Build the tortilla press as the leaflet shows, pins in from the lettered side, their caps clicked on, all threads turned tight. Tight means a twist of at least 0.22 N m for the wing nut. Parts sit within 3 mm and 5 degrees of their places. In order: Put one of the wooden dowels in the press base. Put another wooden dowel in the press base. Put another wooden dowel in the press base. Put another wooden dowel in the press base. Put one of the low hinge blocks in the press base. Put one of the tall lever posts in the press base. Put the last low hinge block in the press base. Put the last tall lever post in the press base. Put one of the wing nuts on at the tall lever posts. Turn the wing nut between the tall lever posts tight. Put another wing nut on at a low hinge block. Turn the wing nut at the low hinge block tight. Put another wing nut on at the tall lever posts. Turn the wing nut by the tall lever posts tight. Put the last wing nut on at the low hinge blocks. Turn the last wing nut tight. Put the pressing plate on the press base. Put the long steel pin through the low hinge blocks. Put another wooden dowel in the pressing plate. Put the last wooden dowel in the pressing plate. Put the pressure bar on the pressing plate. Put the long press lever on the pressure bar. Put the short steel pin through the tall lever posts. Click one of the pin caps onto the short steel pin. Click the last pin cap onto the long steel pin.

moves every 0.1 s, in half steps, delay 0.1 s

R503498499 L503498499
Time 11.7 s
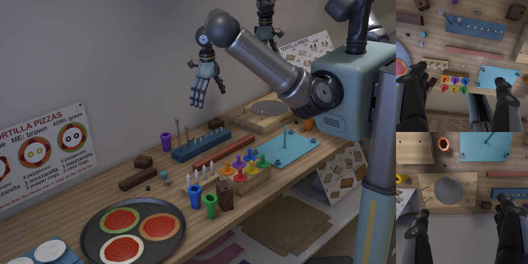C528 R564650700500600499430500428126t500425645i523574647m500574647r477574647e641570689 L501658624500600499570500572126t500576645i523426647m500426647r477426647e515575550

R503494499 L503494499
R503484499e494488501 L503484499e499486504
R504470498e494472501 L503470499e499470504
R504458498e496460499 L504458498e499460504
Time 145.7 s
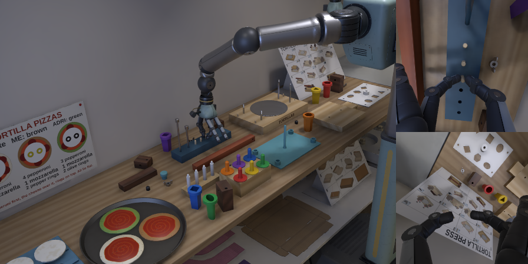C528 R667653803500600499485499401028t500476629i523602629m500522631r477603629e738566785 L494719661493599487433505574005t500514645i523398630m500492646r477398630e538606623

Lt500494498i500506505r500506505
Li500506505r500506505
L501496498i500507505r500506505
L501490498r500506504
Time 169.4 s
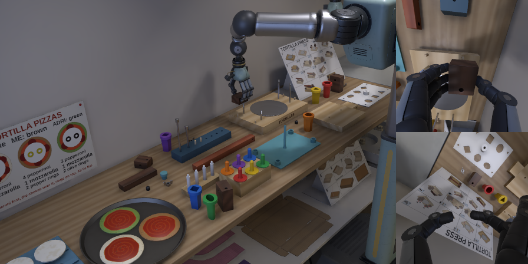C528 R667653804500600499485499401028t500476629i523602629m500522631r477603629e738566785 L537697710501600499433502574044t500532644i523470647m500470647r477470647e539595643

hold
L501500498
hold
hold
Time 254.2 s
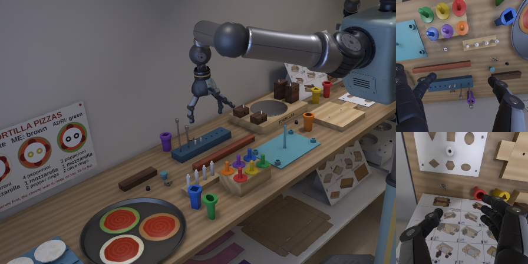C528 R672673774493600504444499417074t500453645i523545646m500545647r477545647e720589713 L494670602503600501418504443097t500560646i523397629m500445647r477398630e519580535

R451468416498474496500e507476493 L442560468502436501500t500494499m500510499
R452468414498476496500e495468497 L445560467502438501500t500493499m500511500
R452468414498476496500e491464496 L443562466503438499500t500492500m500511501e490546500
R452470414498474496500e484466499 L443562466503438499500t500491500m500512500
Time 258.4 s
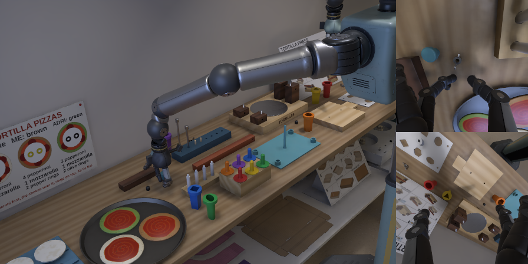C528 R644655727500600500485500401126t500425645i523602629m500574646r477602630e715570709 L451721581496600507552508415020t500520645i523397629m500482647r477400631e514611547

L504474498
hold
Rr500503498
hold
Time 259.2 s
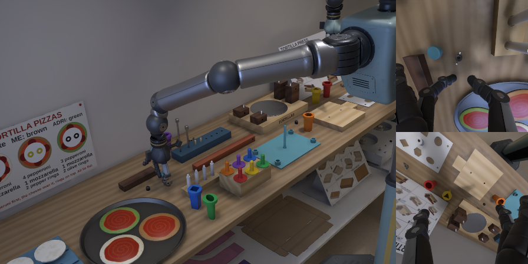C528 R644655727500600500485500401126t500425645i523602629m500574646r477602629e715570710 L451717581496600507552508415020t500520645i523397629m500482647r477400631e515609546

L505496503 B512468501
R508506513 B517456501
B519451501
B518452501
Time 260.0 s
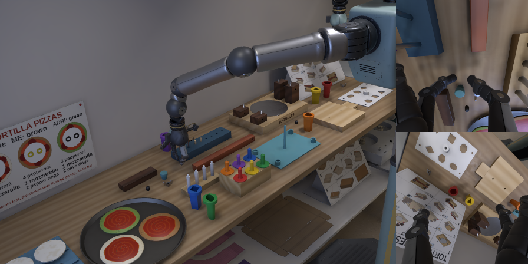C528 R659656758499600500485499401126t500424645i523602629m500574646r477602629e729569739 L468716610495600506553508415020t500520645i523397629m500482647r477400631e530609574

hold
hold
hold
hold
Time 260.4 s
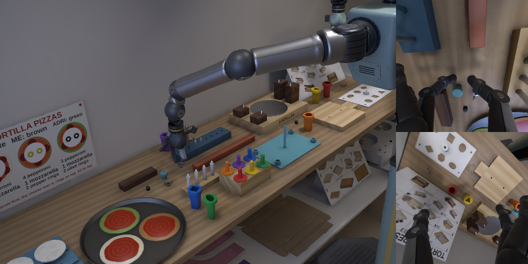C528 R657655754500600501485501401126t500424645i523602629m500574646r477602629e728570738 L466718607496600507553508416020t500520645i523397629m500482647r477400631e529609573

hold
hold
hold
hold
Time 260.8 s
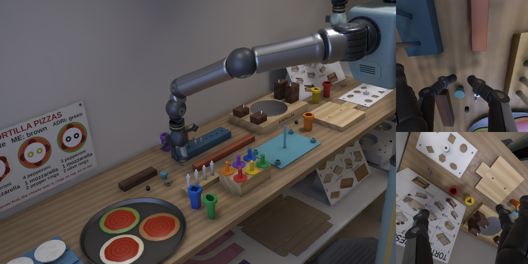C528 R658655756500600500485500401126t500424645i523602629m500574646r477602629e729570738 L467717609496600507553508415020t500520645i523397629m500482647r477400631e529609573

R508500510t500501500m500498500 L501472498
R518508527t500505500m500495500 L504442501
R529536543497498501500t500508500m500492500 L506416502
R535566552t500510499m500490500 L508402503
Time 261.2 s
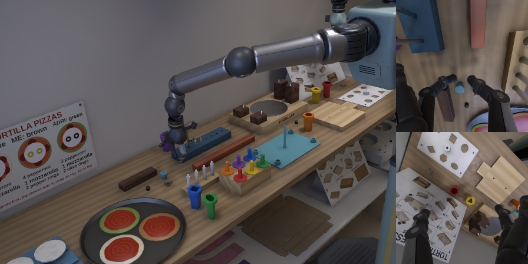C528 R659657760500600500486500401125t500428646i523602629m500570647r477602629e730572739 L466709608496600507553508415020t500520645i523397629m500482647r477400631e530604569

R536580558497498501500t500510499m500490500 L509394504
R534580557497496501500t500508500m500490500 L511394505
R531580555t500507500m500490500 L517398507e505456489
R532580553499498502500t500506500m500489500 L523400508498502499500e506456492
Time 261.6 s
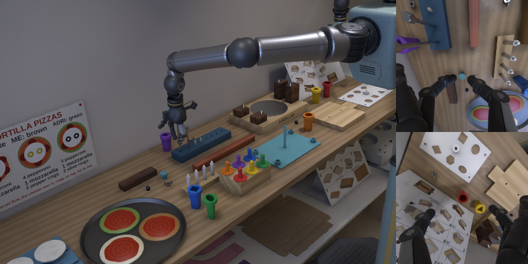C528 R667674772500600497488497401101t500439645i523602629m500557647r477602629e729580742 L468687609495600507553508415020t500520645i523397629m500482647r477400631e531594563

R532580553499496502500t500507500m500489500e484550516 L532402514498514499500e506460494
R532582553497496501500t500507500m500489500e482560517 L538408519498530499500e507458497
R532584553497498501500t500508500m500489500e475560515 L546414521498544499500e507452500
R529582553499498502500t500508500m500488500e471558514 L548418525497556498500e512440508
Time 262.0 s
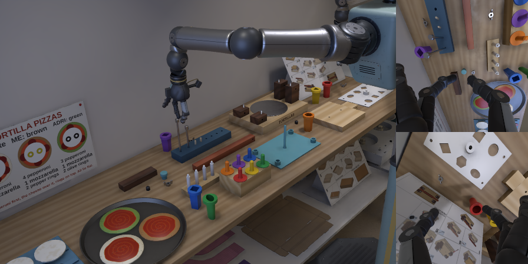C528 R673692784500600494490494401081t500446646i523602629m500544647r477602629e725591745 L475666612496600507539508408020t500520645i523397629m500482647r477400631e533585560

R530582552499498502500t500509499m500488500e463558511 L553424526497560498500e514434512
R529580551499496502500t500509499m500488500e456560511 L557426526497560498500e517432514
R524576543t500509500m500488500e453560509 L560430526497560498500e520434513
R521570533500498500500t500509500m500488500 L562432530498562499500e520436516
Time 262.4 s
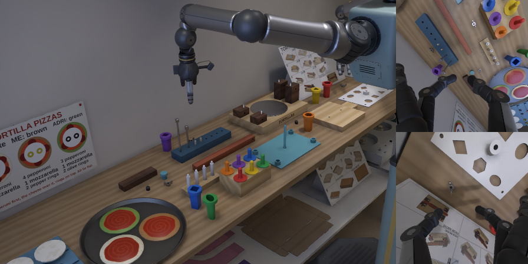C528 R679711795499600492492492401057t500455645i523602629m500530647r477602629e717604747 L486650618500600506495506400020t500520645i523397629m500482647r477400631e537571561

R513550521t500509500m500493500 L564436531497560501500e522440517
R506530509t500511500m500494500 L566438530497560501500e523442520
R503516502t500512500m500496500 L570440533497560501500e524444521
R501508498t500512500 L571444534497560501500e525450524
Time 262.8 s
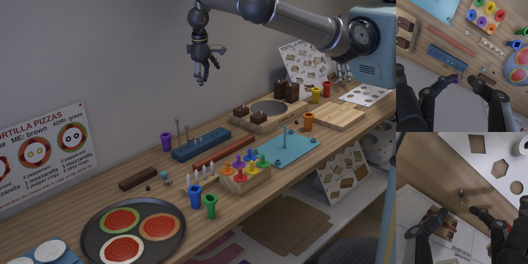C528 R682721800499600492493492401035t500467645i523602629m500520647r477602629e712610747 L502635626501600503446503416020t500520645i523397629m500482647r477400631e542559563

Rt500512500 L575450536498560499500e523456523
R501498498t500503499i500500501m500494498 L576460537498560499500e520462521
Rt500510497i500498502m500483494r500496504 L578480538499562502500e514472519
Rt500503500i500500501m500501500r500501500 L576508537499562502500e507486519
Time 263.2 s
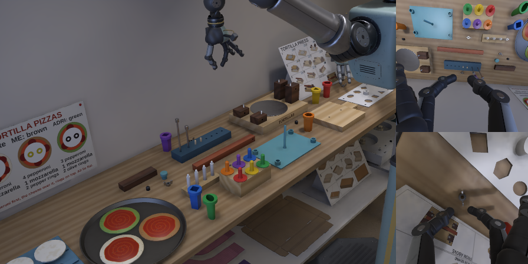C528 R682722800499600492493492401022t500476645i523603629m500516646r477602629e712610747 L516627634501600501417502444020t500520645i523397629m500482647r477400631e547550566

Rt500502500m500501501 L557544526500560500500
Rt500501501i500501499m500509503 L534574514500558500500
L517594504500548500500
Ri500502498 L507596500502534501500
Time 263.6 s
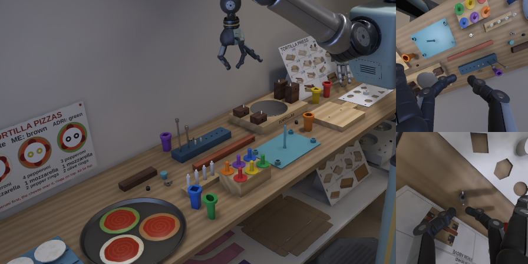C528 R682722800499600492493492401018t500479645i523601631m500516646r477602630e712610747 L527638639501600499401501485020t500520645i523397629m500482647r477400631e544554568

L501582498502518501500e471544507
L502564497e476540508
L502536497
R502498497
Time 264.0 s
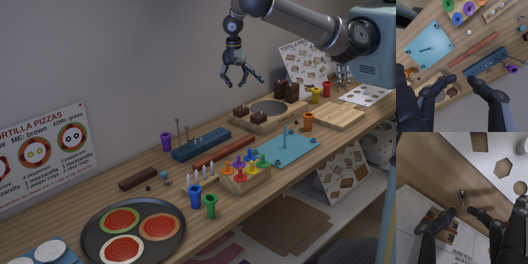C528 R682722800499600492493492401020t500480645i523601631m500518647r477602630e712610747 L527655639500600499400500497020t500520645i523397629m500482647r477400631e539562569

hold
hold
hold
hold
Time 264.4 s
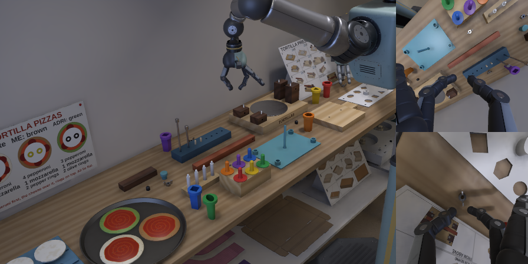C528 R682722800499600492493492401020t500480645i523601631m500518647r477602630e712610747 L527655639500600500400500497020t500520645i523397629m500482647r477400631e539562568

L499500497
R501498496 L499500497
hold
R499496497
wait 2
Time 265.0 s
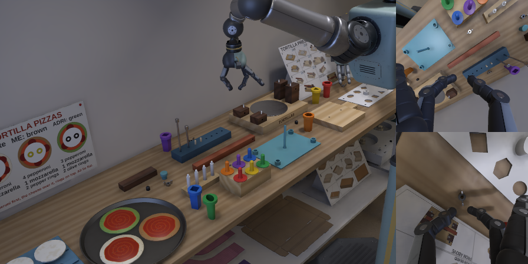C528 R682722800499600492493492401020t500480645i523601631m500518647r477602630e712610747 L527655639500600500400500497020t500520645i523397629m500482647r477400631e539562569

R504508493
R507516490500502500500
R506518492
R502516497
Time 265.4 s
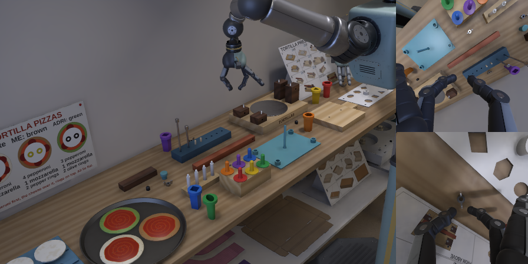C528 R682725799499600492492492401020t500480645i523601631m500518647r477602630e712612747 L527655639500600500400500497020t500520645i523397629m500482647r477400631e539562569

R499514497
R499512497
hold
R502502497
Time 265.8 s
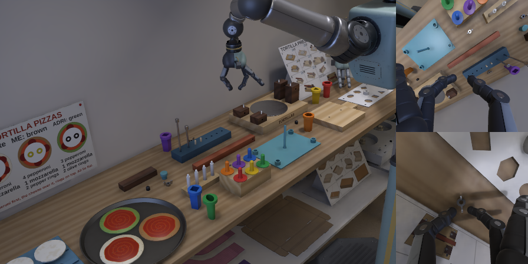C528 R682728799499600492492492401020t500480645i523601631m500518647r477602630e711614747 L527655639500600500400500497020t500520645i523397629m500482647r477400631e539562569

hold
hold
Rt500501500i500502498m500498500r500501499
Rt500505500m500495500
Rm500495500
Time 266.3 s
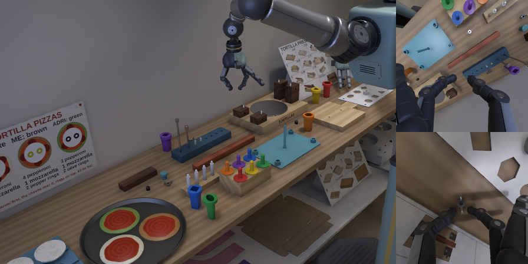C528 R682728799499600492492492401017t500481645i523600631m500516647r477601630e711614747 L527655639500600500400500497020t500520645i523397629m500482647r477400631e539562569

Rt500505500m500495500
Rt500505500m500495500
Rt500505500m500495500
Rt500505500m500494500
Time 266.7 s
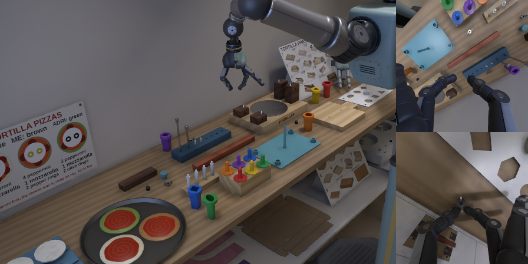C528 R682728799499600492492492401005t500487645i523600632m500510647r477601631e711614747 L527655639500600500400500497020t500520645i523397629m500482647r477400631e539562569

Rt500505500m500494500
R499496497t500505500
R499490497t500503499m500494497
R501482498t500507496i500499500m500486492r500499501
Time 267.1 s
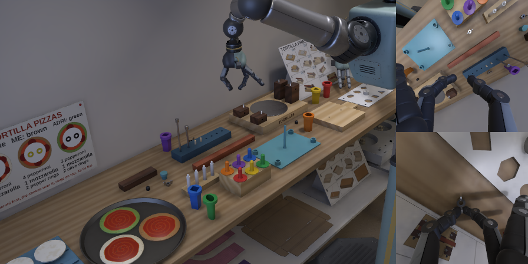C528 R682727799499600492492492401000t500490645i523600632m500508648r477601631e711613747 L527655639500600500400500497020t500520645i523397629m500482647r477400631e539562569

R502474497t500512493i500497503m500478487r500495504
R502470497t500514493i500494505r500493506
R502474497i500494504m500479488r500493506
R501484498i500494504m500479489r500494505
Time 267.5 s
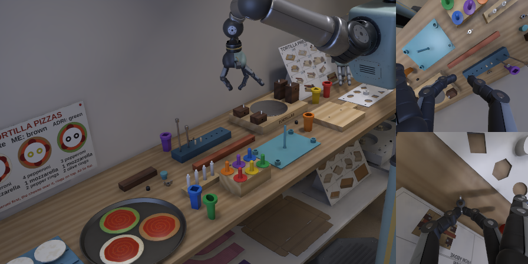C528 R682722799499600492492492401000t500491644i523594637m500506646r477595636e714610747 L527655639500600500400500497020t500520645i523397629m500482647r477400631e539562569

Ri500496503r500494504
R499496497i500494504
hold
Ri500498501r500496502
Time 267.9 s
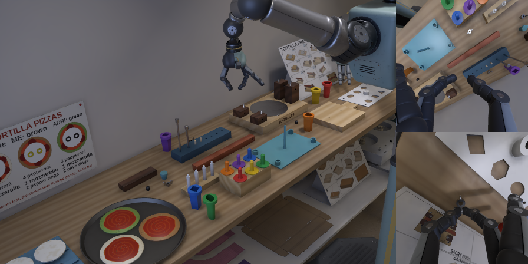C528 R682721799499600492492492401000t500491644i523587641m500506646r477587641e714610747 L527655639500600500400500497020t500520645i523397629m500482647r477400631e539562569

Ri500499501r500495503
Ri500498501r500495503
R501494496i500498501r500495502
R491476489500498500500i500501499r500497501
R477456477500496500500i500499500r500497501
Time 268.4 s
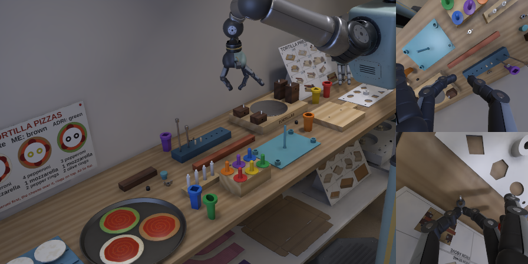C528 R681718797499600492493492401000t500491644i523586642m500506646r477582643e715608747 L527655639500600500400500497020t500520645i523397629m500482647r477400631e539562569

R455450460500488500500i500498501r500496502
R434450444500480500500
R423454436500476500500i500496502
R419458433498476499500
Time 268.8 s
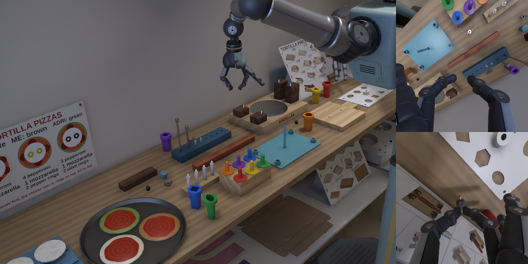C528 R668709787500600493506493400000t500491644i523583643m500506646r477578645e716602747 L527655639500600500400500497020t500520645i523397629m500482647r477400631e539562569

R419462433498476499500e462474506
R419462433500476500500
R419462433500476500500i500498501
R422464433500476500500
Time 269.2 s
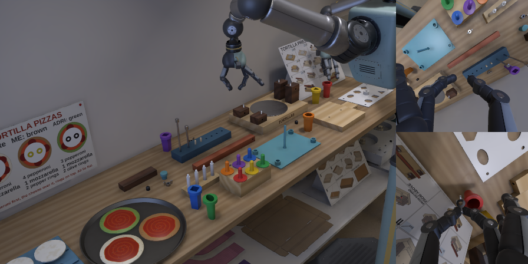C528 R648700772502600493526492404000t500491644i523580644m500506646r477578645e709597748 L527655639500600500400500497020t500520645i523397629m500482647r477400631e539562569

R419464433500474500500
R419466433498476499500
R418466435500476500500
R419466433500476500500e423468489
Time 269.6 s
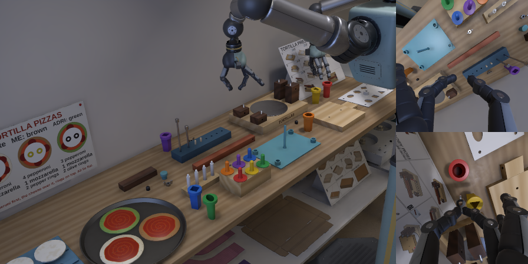C528 R633694759504600493541492409000t500491644i523579645m500506646r477578645e697594748 L527655639500600500400500497020t500520645i523397629m500482647r477400631e539562569

R419466433500476500500e417456483 L501498498
R421466435500476500500
R419468433499476502500
R418470432499476502500e416476470
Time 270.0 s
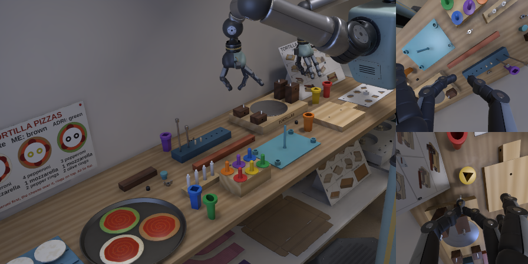C528 R614687745505600494557492418000t500491644i523579645m500506646r477578645e680587744 L527655639500600500400500497020t500520645i523397629m500482647r477400631e539562569

R421476435500480500500e410468461
R425482440500484500500
R448498455
R474512475
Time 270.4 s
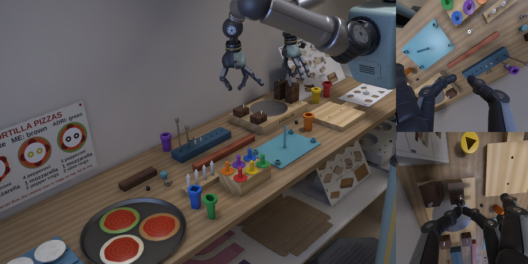C528 R598684731506600494566492426000t500491644i523579645m500506646r477578645e664583736 L526656639500600500400500497020t500520645i523397629m500482647r477400631e539562569

R493514493
R503508499
R504504501
hold
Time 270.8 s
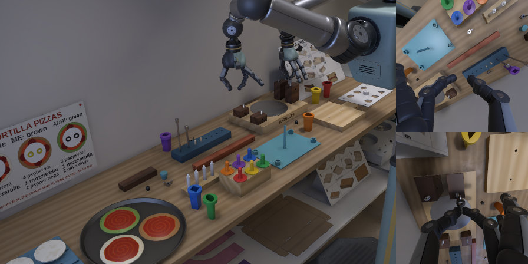C528 R597686731505600494566492425000t500491644i523579645m500506646r477578645e662585736 L527655639500600500400500497020t500520645i523397629m500482647r477400631e539562569

hold
hold
hold
hold
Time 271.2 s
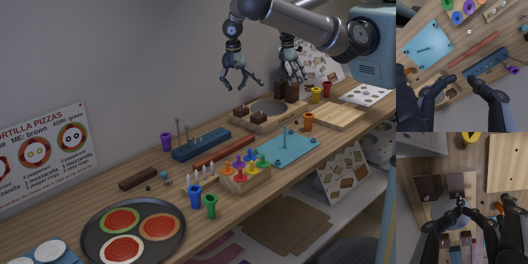C528 R597686731505600494566492425000t500491644i523579645m500506646r477578645e662585736 L526655639500600500400500497020t500520645i523397629m500482647r477400631e539562568

hold
hold
R504498501
R506498502
hold
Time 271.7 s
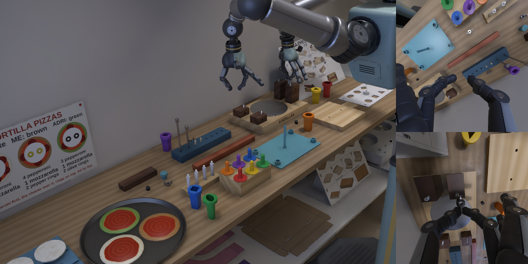C528 R597686731505600494566492425000t500491644i523579645m500506646r477578645e663585736 L526655639500600500400500497020t500520645i523397629m500482647r477400631e539562569

hold
hold
R505504503
R506508506501498498500
R504510508
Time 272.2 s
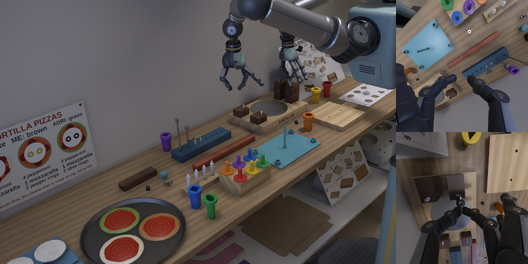C528 R598687732505600494566492425000t500491644i523579645m500506646r477578645e662585736 L527655639500600500400500497020t500520645i523397629m500482647r477400631e539562569

R503510507
R504508505
R505504503
R503502502
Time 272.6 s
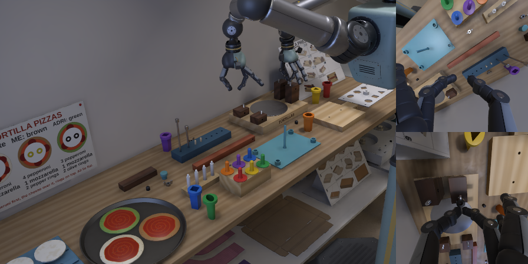C528 R598689733506600494567492426000t500491644i523579645m500506646r477578645e662586736 L526655639500600500400500497020t500520645i523397629m500482647r477400631e539562569

hold
hold
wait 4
R503500499
R502502497
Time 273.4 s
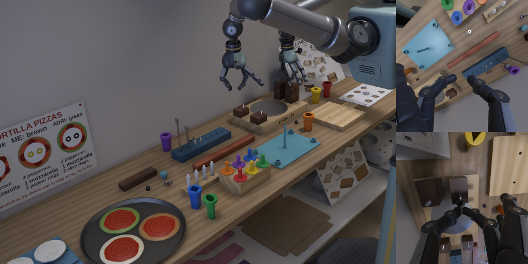C528 R598690733506600495567492426000t500491644i523579645m500506646r477578645e662586736 L527655639500600500400500497020t500520645i523397629m500482647r477400631e539562568

R501504496
hold
R501502498
R503504499
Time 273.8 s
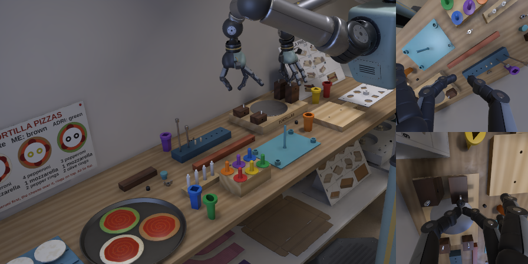C528 R597691733506600495567492426000t500491644i523579645m500506646r477578645e661587736 L526655639500600500400500497020t500520645i523397629m500482647r477400631e539562568

R503506499
R504504501
R504502501
hold
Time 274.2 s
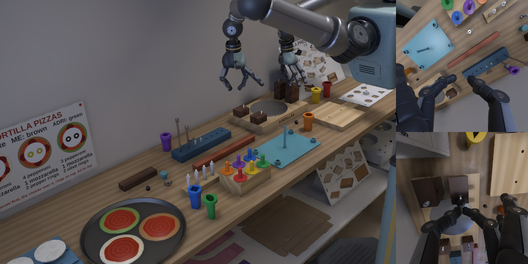C528 R597692733506600495567492426000t500491644i523579645m500506646r477578645e661588736 L526655639500600500400500497020t500520645i523397629m500482647r477400631e539562569

hold
hold
R503502499
R503506499
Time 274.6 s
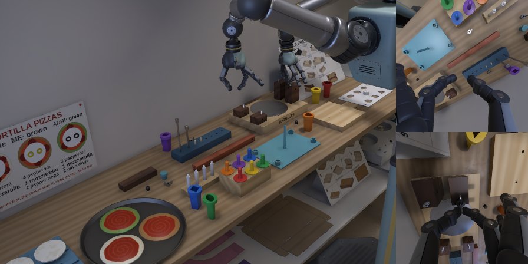C528 R597692733506600495567492426000t500491644i523579645m500506646r477578645e661588736 L527655639500600500400500497020t500520645i523397629m500482647r477400631e539562568

R503506499
R504506498
hold
hold
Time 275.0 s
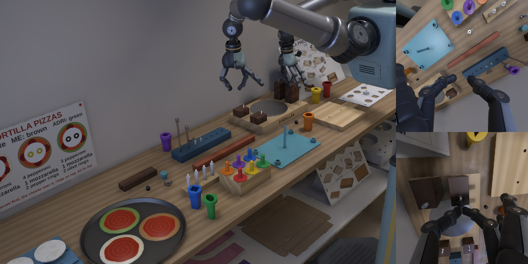C528 R597694733506600495567492426000t500491644i523579645m500506647r477578645e661589736 L526655639500600500400500497020t500520645i523397629m500482647r477400631e539562568

Rt500511495m500484493
Rt500504499m500495498
Rt500499500m500501500
hold
Rt500499500
Rm500501500
Rt500497500m500503500
Rt500493500i500508496m500508500r500508496
Rt500488499i500514492m500511500r500514492
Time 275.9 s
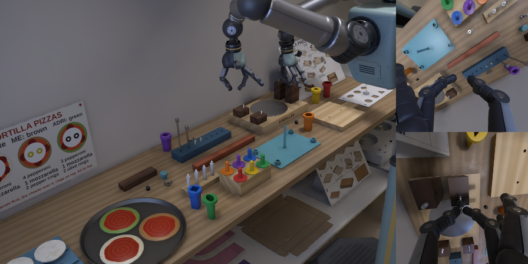C528 R597694733506600495567492426006t500486645i523581644m500510647r477579645e661589736 L527655639500600500400500497020t500520645i523397629m500482647r477400631e539562569

Rt500487500i500514492m500512500r500514492
Rt500489500i500511493m500511500r500513491
Rt500494500i500507494r500512491
Ri500505496r500509493
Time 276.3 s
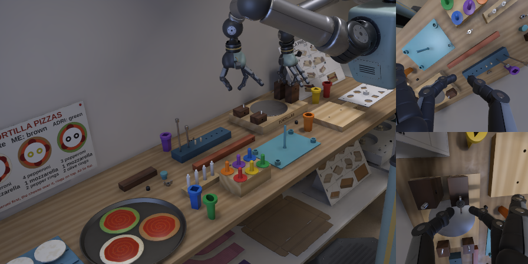C528 R597694733506600495567492426031t500474645i523595635m500523647r477596634e661589736 L527655639500600500400500497020t500520645i523397629m500482647r477400631e539562569

Ri500507494r500506495
R504498501
R518498505503500502500
R533498508506500506500i500502498
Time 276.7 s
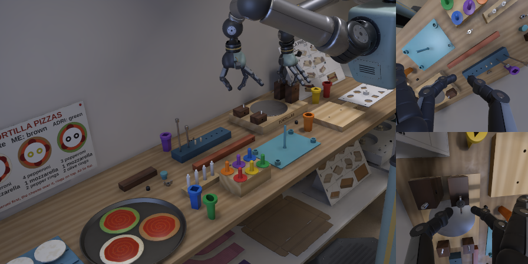C528 R598694733506600495567493426034t500473645i523601631m500525647r477602630e662589737 L526656639500600500400500497020t500520645i523397629m500482647r477400631e539562569

R541500511504500508500
R542500509506500506500
R538498497i500503497
R531498482
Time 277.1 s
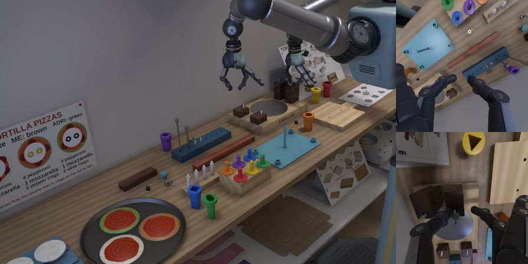C528 R606694735501600499567499426035t500472645i523601631m500525647r477602629e672588741 L527655639500600500400500497020t500520645i523397629m500482647r477400631e539562568

R522500471t500501500
R512500465t500503500e497496498
R496500463
R481500468t500504500
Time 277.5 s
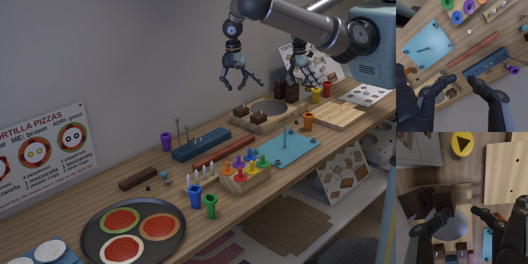C528 R609694729502600500566498425036t500471645i523601631m500525647r477602629e673587741 L527655639500600500400500497020t500520645i523397629m500482647r477400631e539562569

R465498476t500504500
R461498493t500502500
R463500509
R472500524t500497500
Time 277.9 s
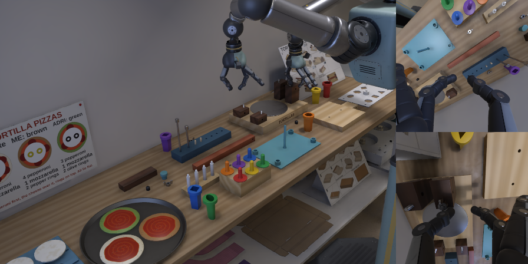C528 R602694727502600499567498425029t500478644i523601631m500525647r477602629e666588739 L527655639500600500400500497020t500520645i523397629m500482647r477400631e539562569

R491498535
R508498539t500494501
R524500533t500494501
R536500525t500494501
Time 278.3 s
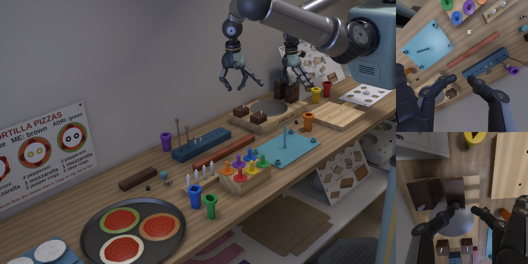C528 R601694733501600499567498426033t500474645i523601631m500525647r477602629e667588739 L526656639500600500400500497020t500520645i523397629m500482647r477400631e539562569

R542500509
R540500491
R531500475t500501500
R518500466t500503499
